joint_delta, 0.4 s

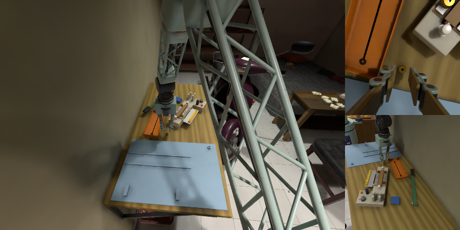R joints -25 42 112 0 26 19, 678 308 67, 0 0 -100, 11 -99 0, 30. Torso joints 145. Camera 63 217 760, 73 6 -68, 9 -100 0

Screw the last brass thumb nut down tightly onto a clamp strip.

R500517503500480501500
